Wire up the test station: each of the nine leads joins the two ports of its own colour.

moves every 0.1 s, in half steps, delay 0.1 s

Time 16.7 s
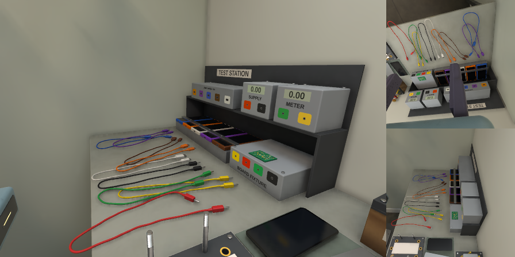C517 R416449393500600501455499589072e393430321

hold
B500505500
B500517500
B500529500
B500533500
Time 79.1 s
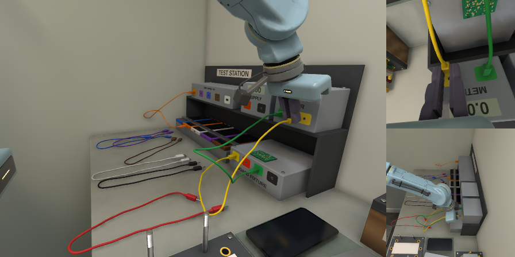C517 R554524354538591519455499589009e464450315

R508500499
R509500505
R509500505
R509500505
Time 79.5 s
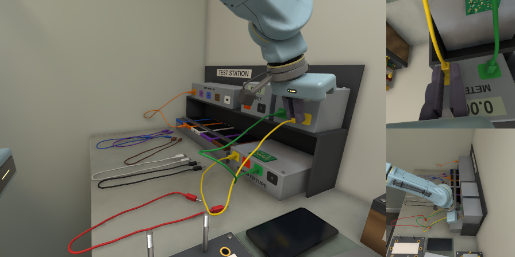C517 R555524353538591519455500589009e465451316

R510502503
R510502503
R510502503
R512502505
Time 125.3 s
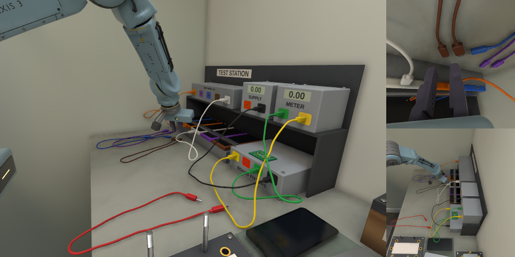C517 R486559436513591540405500530017e457459357

R500504500
hold
hold
hold
R500498497496506502500
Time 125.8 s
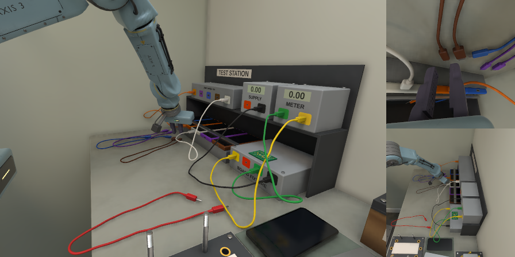C517 R486560436513591540405500530017e457460357

R499498492492514504496
R497498487488522505500
R497500482484526507494
R497504482484526507500
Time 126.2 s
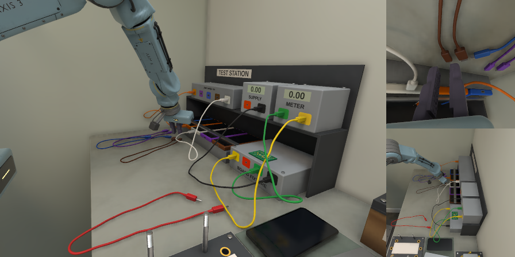C517 R485559434514593534408500539013e454459360

R497508485486526507500
R501516493491516505500
R503522500495506503500
R502518501
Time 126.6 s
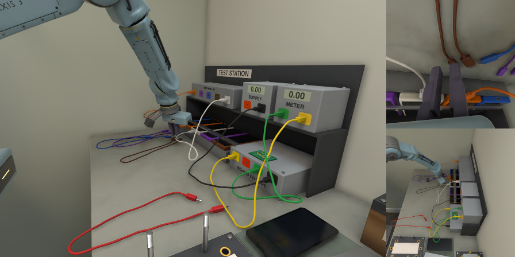C517 R485561431514596523416500554011e451459364

R499510502
hold
R502502501
hold
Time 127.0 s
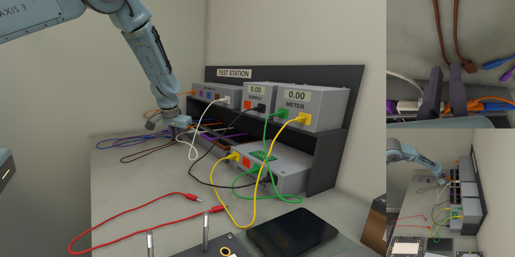C517 R485564431514597522416500555011e452461365

hold
R502510501
R503518503
R503520503500502500500
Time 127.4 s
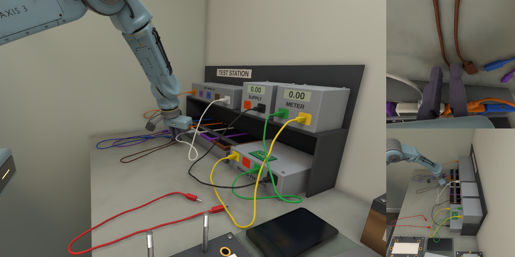C517 R485565432514597522416500555011e452461365

R502514501500502500489
R504508498
R507502498
hold
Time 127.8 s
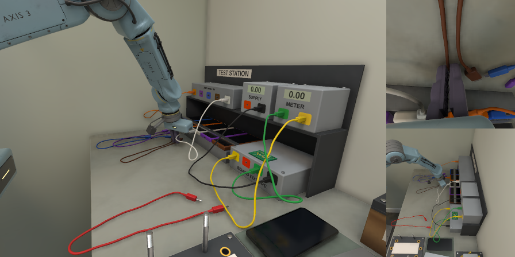C517 R486567432514597522417500556003e453464366

R501502498
hold
hold
R500500500
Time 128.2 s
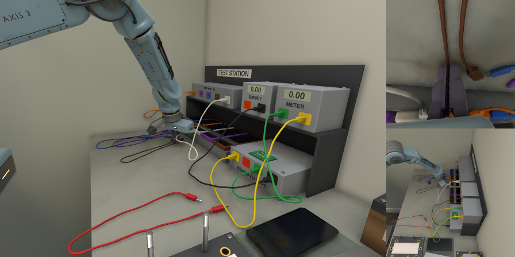C517 R487568431514597522417500556002e453464366

hold
hold
R496500499500506500500
R490500497500516500500
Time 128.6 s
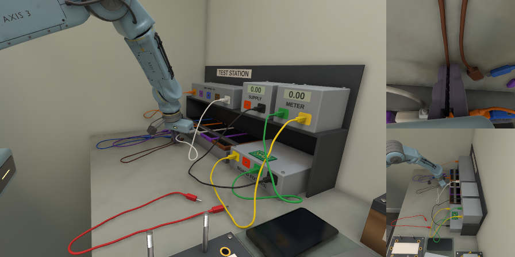C517 R487568431514597522417500556002e453464366

R484500497500524500500
R483498496498528499500
R479498493498530499500
R478498492500530500500
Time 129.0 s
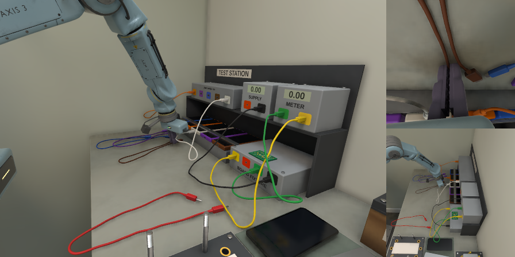C517 R483567431518597518429500570002e448461370

R478500492500530500500
R478500495500530500500
R475498495498530499500
R475500492498530499500
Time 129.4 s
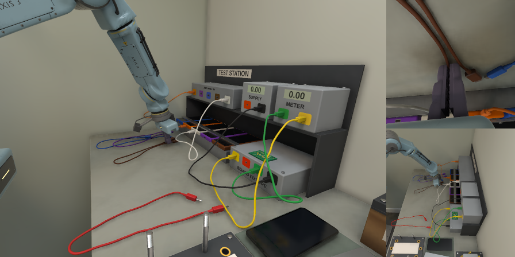C517 R478567429522597514446500584002e440457375

R475500492500530500500
R478500492500528500500
R481500495500524500500
R484500497500518500512
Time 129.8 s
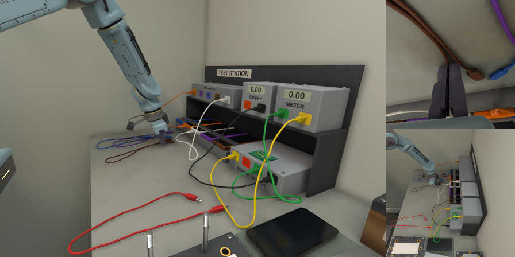C517 R474567428524597510464500593002e432455380

R492500501
R497498503
R502484504500500497500
R505470504501500493500
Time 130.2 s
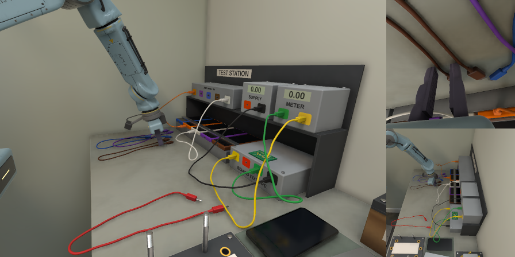C517 R471567428525596508471499596018e429455382

R508468506504500485500
R514474509507500479500
R512484507505500481500
R508488506503500487500
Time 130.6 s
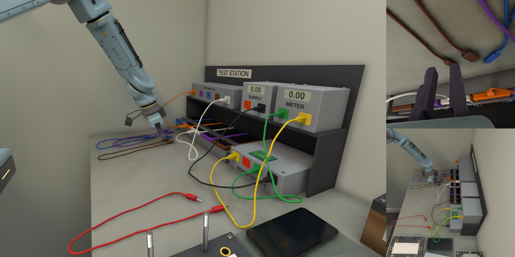C517 R473561430536593511471500596018e422451384

R506494502501500493500
hold
R500500500501500498500
hold
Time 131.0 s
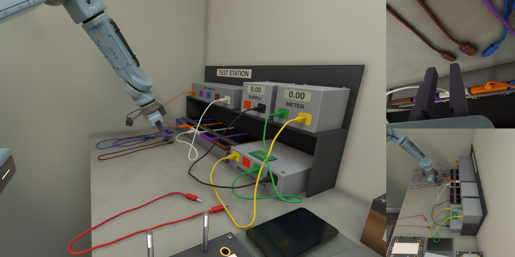C517 R474559430540591512471500596018e417451386

R500500500
hold
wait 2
R502502501500492500500
R502504501500484500500
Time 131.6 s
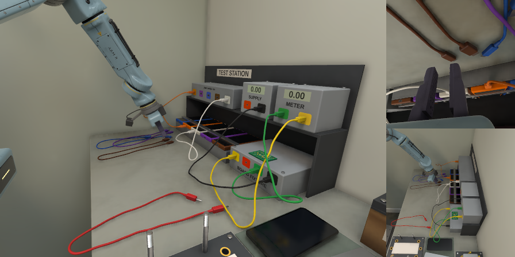C517 R474559430541591512471500596018e417451386

R504506501500478500500
R503508503500472500503
R506508502500470500503
R506506502500470500500
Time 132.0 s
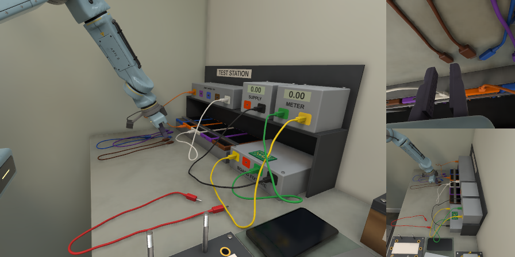C517 R475560430539591517459500591018e421451384

R504506501502472501500
R504508501502474501500
R506510502500476500500
R505510504500480500500
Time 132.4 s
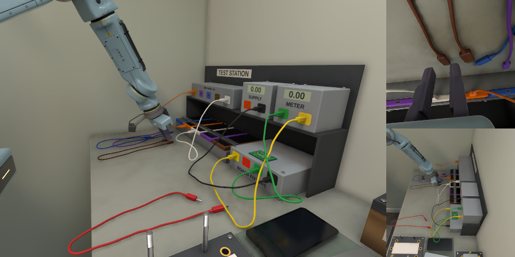C517 R476562431533591526438500579021e428451380

R503514505500484500500
R506518505500490500500
R506518505
R505514504500498500479
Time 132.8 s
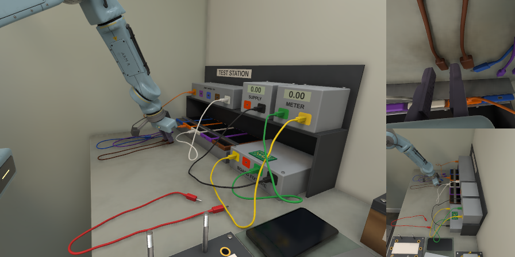C517 R478565432530591530429500571021e433454378

R503508503
R503504500
R501500498
hold
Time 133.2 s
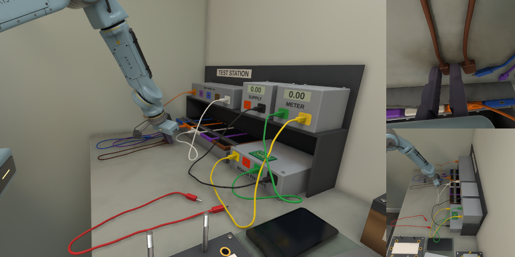C517 R478567432530591530429500570012e435455378

hold
hold
hold
R495482493500502500500
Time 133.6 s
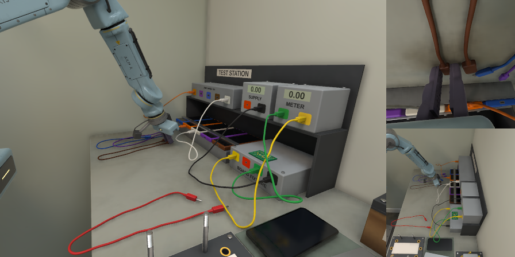C517 R479567432530591530429500570011e435455378

R489460485
R485436474500506500500
R489422463500508500500
R506416448500512500500e495434434
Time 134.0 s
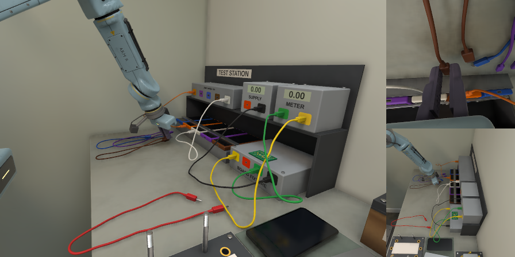C517 R477559429531590529431500572011e432448375

R525422438499514502500e508442424
R542434431499516502500e513452428
R548444429500518500500e512462435
R558462423500518500500
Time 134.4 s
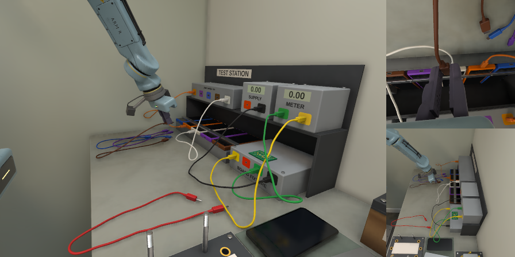C517 R481543416533591526438500579011e431436360

R565484421500518500500
R569510425500518500500
R572528438500516500500
R578542458498512499500
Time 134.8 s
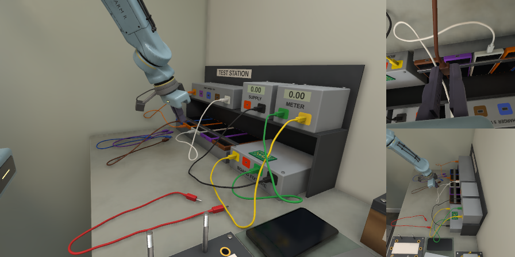C517 R494539400537591521449500586011e437433350

R581552484498508499500
R569558505
R550558515
R525546513
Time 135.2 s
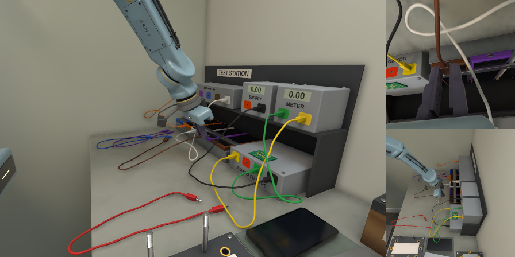C517 R510549395538591518455501589011e449444350

R506530505
R500516500
R499508502
R499504502
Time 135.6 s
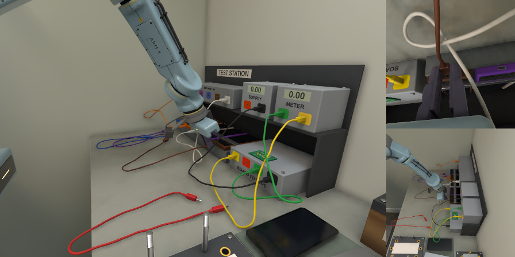C517 R514556396538591518455501589011e452450353

hold
hold
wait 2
R504498498
R507496498
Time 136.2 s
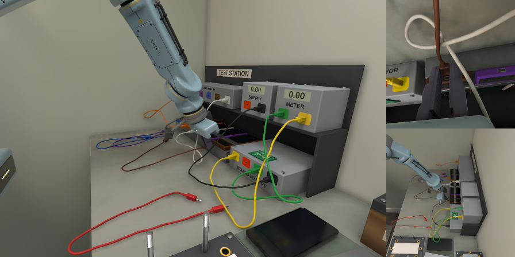C517 R514557397538591518455501589011e452450353

R507496498
R506498499
R509500502503500500500
R510500503
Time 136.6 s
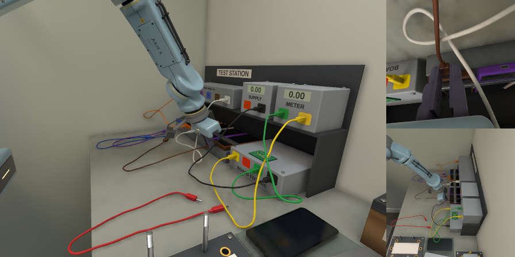C517 R515556396538591518455501589011e453450352

R510500503
R511498506
R512500507
R513500506
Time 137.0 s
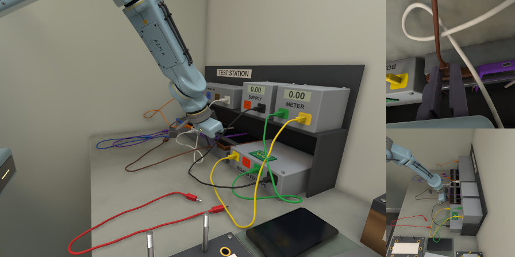C517 R517556397538590519455500589011e454451351

R513500506
R516500508
hold
hold
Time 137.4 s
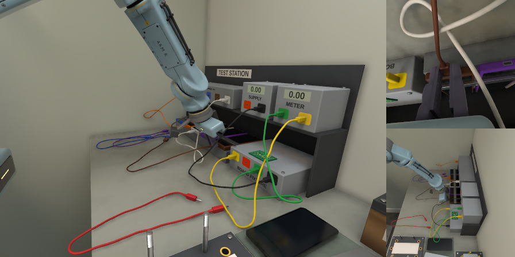C517 R517556397537591518455500589011e455452351

R507500504
R500500500
R498500499
hold
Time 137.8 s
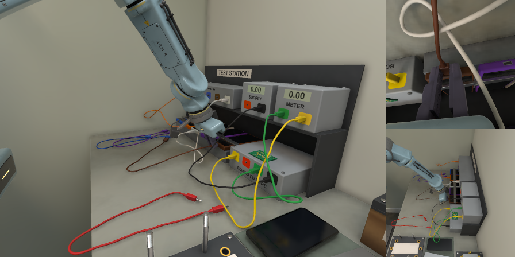C517 R517556397537591519455500589011e455452351

hold
R498498499499502502510
R498498499499502502508
R498498499500500500500
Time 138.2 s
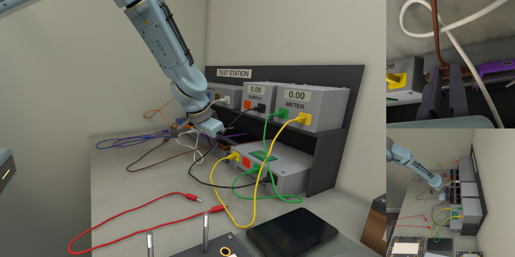C517 R517556397538591519455500590014e455452351

hold
hold
R497498503
R493490502
R486474499
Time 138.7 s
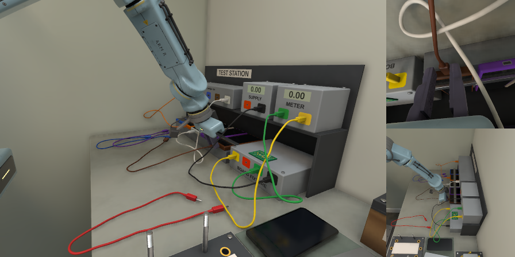C517 R517556397538590519455500589019e454451351

R469466506500492500500
R447472526500478500500
R436486546500468500500
R434498552500466500500
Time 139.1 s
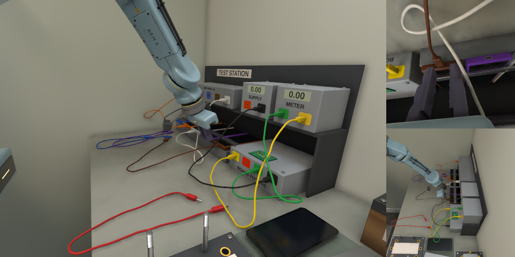C517 R510550400537590522449500586019e450446350

R436502553500464500500
R436504553500466500500
R437506554500464500500
R434508555502464501500
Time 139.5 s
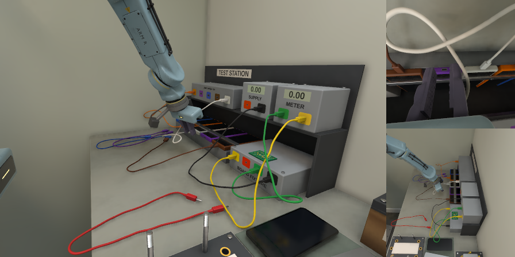C517 R497550411530590530429500570019e448444352

R436508553502464501500
R436506553500464500500
R437506554500464500500e512518505
R442510551500466500500
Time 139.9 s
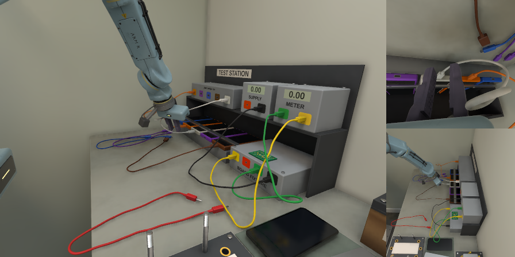C517 R482552423521590537412500548019e448446354

R453516544502468501500
R467522537502470501500
R485526524499476502500
R500524513500484500500
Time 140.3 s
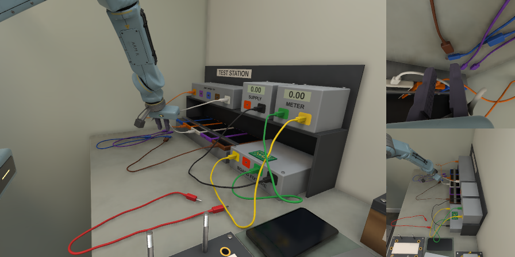C517 R472555432511590541403500526019e452452356

R503518505500492500500
R503510503500496500500
R502506501500498500500
hold
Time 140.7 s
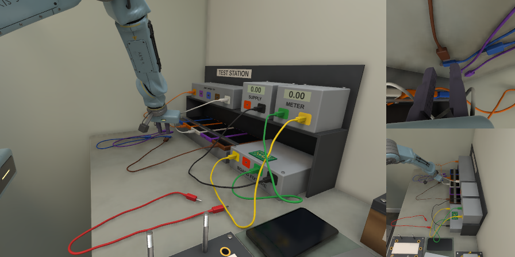C517 R472559434508591541402500518019e456457355

hold
R503512505500498500503
R504526511500496500500
R503532515
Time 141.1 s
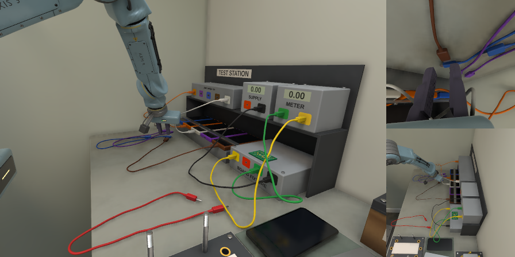C517 R473560435507591542401500517020e457458356

R501528514
R500520510
R501516508
hold
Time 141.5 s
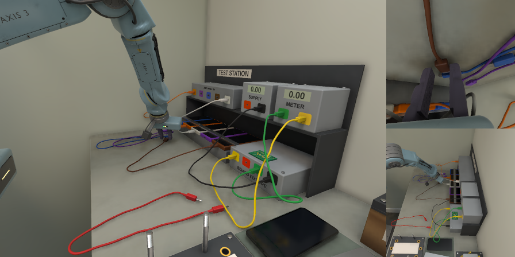C517 R473566437506591542401500516022e458463359

R500504500
R498502499500500500477
hold
R500500500
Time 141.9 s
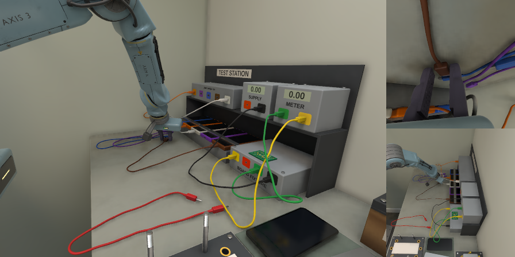C517 R473567438506591542401500516022e458464360

hold
hold
hold
hold
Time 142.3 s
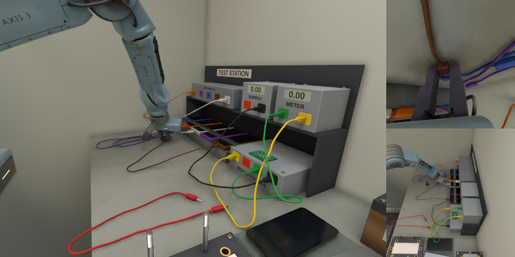C517 R473567438506591542401500516016e458464360

hold
R499482492500504500500
R500460482500508500500
R504434473500518500500
